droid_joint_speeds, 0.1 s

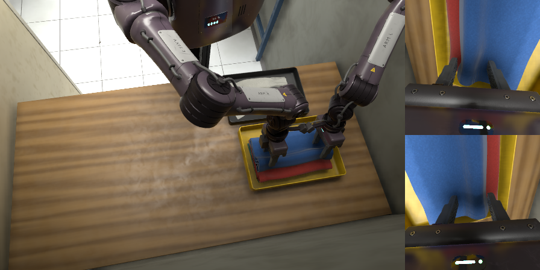R joints 93 -6 -123 84 -62 -12 107, 479 39 82, 32 -9 -94, 91 -26 33, 52. L joints 92 47 -123 99 -43 -14 33, 531 217 83, 32 -9 -94, -91 25 -33, 52. Torso joints 803. Base. Camera 588 -308 1012, -28 17 -94, 43 90 3

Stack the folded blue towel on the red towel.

[0.13, 0.14, 0.20, 0.00, -0.10, 0.37, -0.17, 0.53, 0.16, -0.10, 0.11, -0.09, -0.43, 0.32, 0.12, 0.52, -0.001, 0.000, 0.000, 0.00]
